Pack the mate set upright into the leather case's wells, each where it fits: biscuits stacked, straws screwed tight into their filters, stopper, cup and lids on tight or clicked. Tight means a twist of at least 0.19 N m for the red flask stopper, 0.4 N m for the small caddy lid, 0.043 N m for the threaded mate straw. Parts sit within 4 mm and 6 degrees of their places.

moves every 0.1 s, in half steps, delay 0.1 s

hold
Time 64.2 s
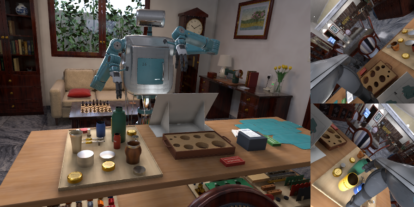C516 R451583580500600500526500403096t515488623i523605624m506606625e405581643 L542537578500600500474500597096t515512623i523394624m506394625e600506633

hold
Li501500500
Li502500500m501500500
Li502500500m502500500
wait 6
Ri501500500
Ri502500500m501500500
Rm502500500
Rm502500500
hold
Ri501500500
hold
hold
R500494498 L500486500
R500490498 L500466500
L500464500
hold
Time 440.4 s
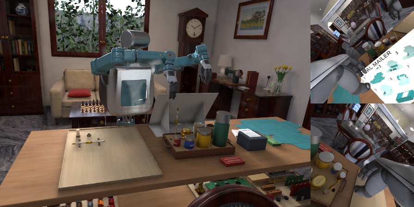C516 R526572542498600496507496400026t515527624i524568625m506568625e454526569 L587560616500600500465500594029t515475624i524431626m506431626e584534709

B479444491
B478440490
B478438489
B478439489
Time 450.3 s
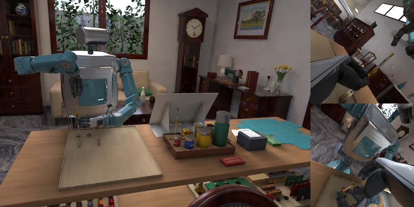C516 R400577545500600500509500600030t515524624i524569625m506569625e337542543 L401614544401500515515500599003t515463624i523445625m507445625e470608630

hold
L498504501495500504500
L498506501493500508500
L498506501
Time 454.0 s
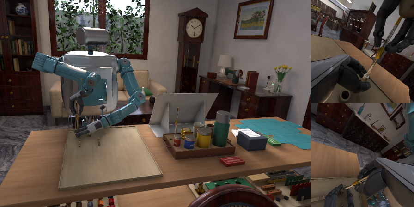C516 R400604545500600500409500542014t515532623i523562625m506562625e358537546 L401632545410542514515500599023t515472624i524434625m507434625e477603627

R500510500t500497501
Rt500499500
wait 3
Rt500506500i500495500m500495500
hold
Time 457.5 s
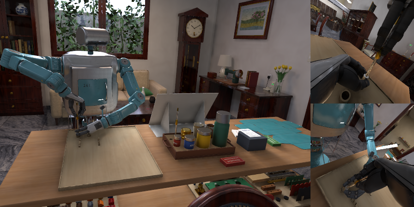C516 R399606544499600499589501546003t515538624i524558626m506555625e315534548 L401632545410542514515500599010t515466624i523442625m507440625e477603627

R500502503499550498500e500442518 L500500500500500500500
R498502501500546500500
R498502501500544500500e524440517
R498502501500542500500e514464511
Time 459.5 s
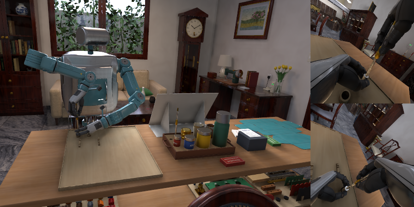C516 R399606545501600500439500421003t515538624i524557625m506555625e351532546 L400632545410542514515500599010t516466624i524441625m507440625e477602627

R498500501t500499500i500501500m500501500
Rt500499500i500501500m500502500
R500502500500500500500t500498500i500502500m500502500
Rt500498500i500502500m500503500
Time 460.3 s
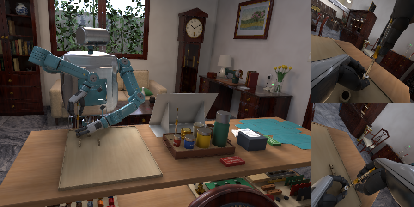C516 R399607545500600500426500432017t515531625i524564626m506563625e354530547 L401632545410542514515500599010t516466624i524442625m507440625e477602627

hold
hold
R502498499500490500500
R502498499500462500500 Lt500485495
R499500498500432500500
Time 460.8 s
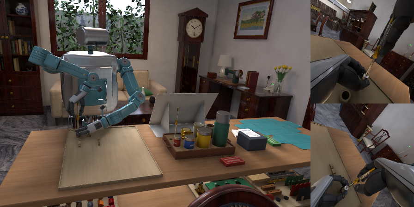C516 R400606545500600500428500430018t515530625i524564626m506564625e354530547 L401632545410542514515500599010t516466624i524442625m507440625e477602627

R497500500500406500500e442478498
R498500501500392500500
R500500500500388500500e405486500
R500500500500388500500
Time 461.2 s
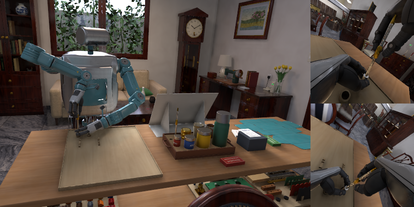C516 R399606545500600500481500402019t515530625i524564626m506564625e343527546 L401632545410542514515500599010t516466624i524442625m507440625e477603627

R498500501502386499500
R498500501502388499500
R497500500502392499500
R499500498502400499500
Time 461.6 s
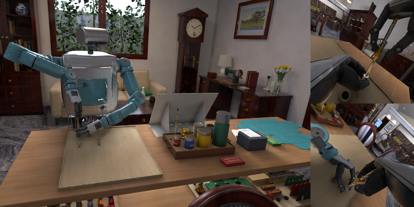C516 R399607545499600500559501419019t515530625i524564626m506564625e320528548 L400632545410542514515500599010t515466624i524442625m507440625e477602627

R500500497500418497500
R500498497500436497500
R500498497502444499500
R500500497500446500500e500500500
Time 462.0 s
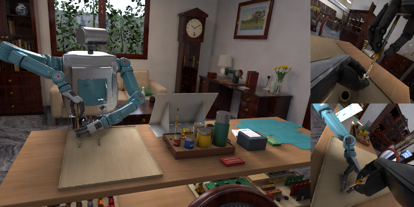C516 R399607545499600500594500467019t515530625i524564626m506564625e311526552 L400632545410542514515500599010t515466624i524442625m507440625e477602627

R502500496499444498500e488542492
R499502498500442500500e481568487
R499500498500440500500e491574486
R500500500500434500500e503572485
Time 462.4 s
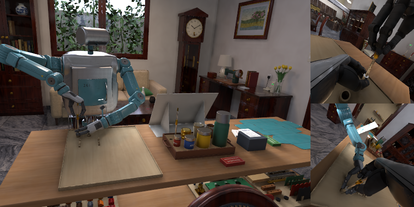C516 R399606545500600500600500506019t515530625i524564626m506564625e309532551 L400632545410542514515500599010t515466624i524442625m507440625e477603627

R500500500500416500500e529570479
R500500500500396500500
R500500500500386500500
R503500500500384500500e601516475
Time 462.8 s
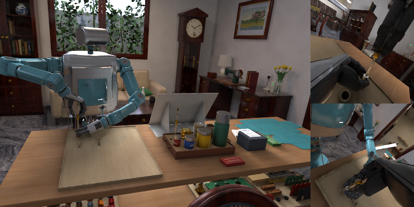C516 R399606545500600500580500560019t515530625i524564626m506564625e315546546 L400632545410542514515500599010t515466624i524442625m507440625e477602627

R503500500500386500500
R503500500500386500500e609498489
R502502499498384501500e604486498
R500500497496384501500
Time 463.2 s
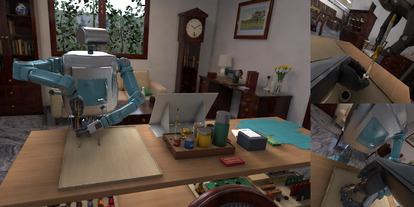C516 R399606545501600501511499599019t515530625i524564626m506564625e335549543 L401632545410542514515500599010t515466624i524442625m507440625e477602627

R502500499496386501500e586488508
R500500500497390503500e571474512
R499500498497402503500e551466512
R500500497496422501500
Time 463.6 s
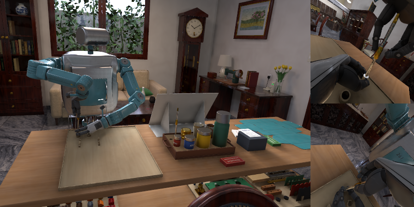C516 R400606545501600502435499576019t515530625i524564626m506564625e352545544 L401632545410542514515500599010t515466624i524442625m507440625e477602627

R500500497497456500500t500500499
hold
R499500498498498501500
R500500500
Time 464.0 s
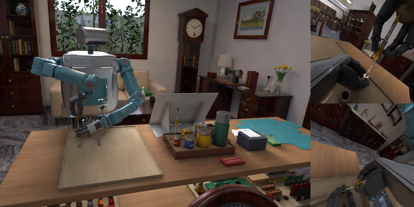C516 R400606545500600501412500548019t515530624i524564626m506564625e356543545 L400632545410542514515500599010t515466624i524442625m507440625e477602627

hold
hold
hold
R506500501
R508500501t500501500i500496499m500498500
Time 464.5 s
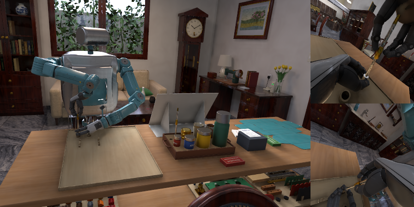C516 R399606545500600500412500548020t515529624i524564626m506564625e357543545 L400632545410542514515500599010t515466624i524442625m507440625e477602627

Rt500503500i500494499m500495500
Rt500503501i500495500
R500500500t500503500i500496500m500495500
Rt500504500i500496500m500495500
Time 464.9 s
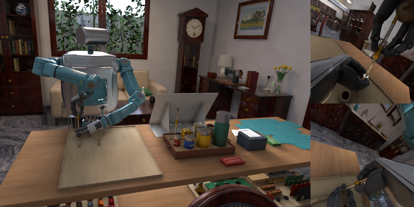C516 R401606545500600500412500548013t515531624i524559625m506560625e358543545 L401632545410542514515500599010t515466624i524442625m507440625e477602627

Rt500505500i500495500m501495500
Rt500499500i500495500m500495500
Ri500501500m500495500
Rt501506499i499498499m500499499
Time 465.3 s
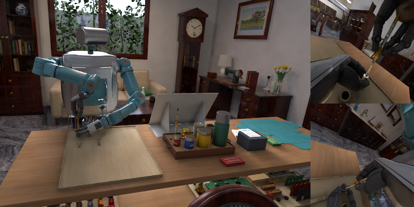C516 R401606545500600500412500548007t515533625i524555626m506555626e358543545 L401632545410542514515500599010t515466624i524442625m507440625e477602627

Rt501513497i499497499m500499499
Rt501513496i499495498m500499498
Rt501510497i499494498m500497498
Rt501510497i499492497m500495497
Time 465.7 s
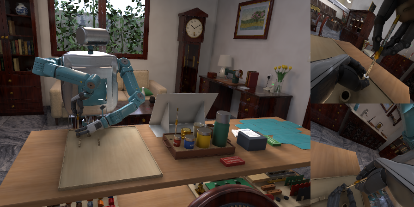C516 R401606545500600500412500548005t515535624i524556626m506554625e358543545 L400632545410542514515500599010t515466624i524442625m507440625e477602627

Rm499495498
hold
hold
Rm500498499
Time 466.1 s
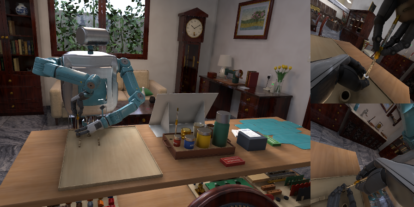C516 R401606545500600500412500548003t515535624i525555625m506552624e358543545 L401632545410542514515500599010t515466624i524442625m507440625e477602627

hold
R500500500500504500500
R500500500500530500500
R499500498500560500500e478502495
R497500500500588500500
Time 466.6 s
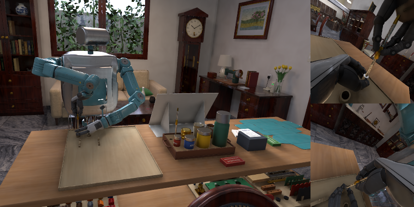C516 R401606545500600500420500560003t514535624i525555625m506553625e357543545 L401632545410542514515500599010t515466624i524442625m507440625e477602627

R499500498499606498500e442506488
R496502498500614500500t503511497i497493498m500497499
R496500498502616499500t503512496i497492497m500496498e410498493
R497500500502616499500t503513496i497491497
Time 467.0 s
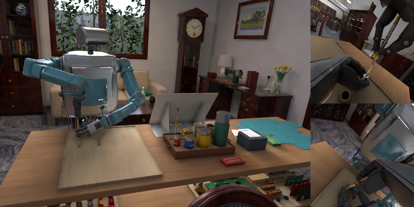C516 R400606545499600500483500598003t514536624i524555626m506553625e346545543 L400632545410542514515500599010t515466624i524442625m507440625e477603627

R497502500500616500500t503514496m500495498
R497502500500614500500e395492513
R496502498499614498500
R496502501500610497500e411472526
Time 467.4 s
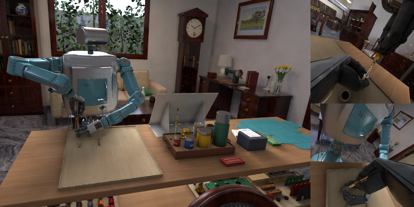C516 R400606544499600499561501579003t515536624i524555626m506553625e326543544 L400632545410542514515500599010t515466624i524442625m507440625e477602627

R496502501500604497500 Li499506498m499509496
R497502503499588498500
R498502501500572500500
R498502501500564500500
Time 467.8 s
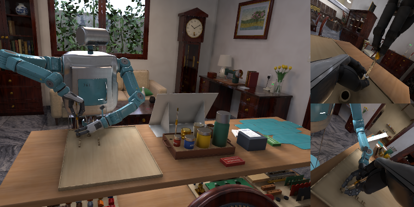C516 R399606544499600500598501522003t515536624i524555626m506553625e311536549 L400632545410542514515500599010t515466624i524442625m507440625e477602627

R498502501500562500500e496464511
R498502504500560500500e494494505
R500502503500562500500i497489496m500496498e487530497
R500502500500564500500e491546492
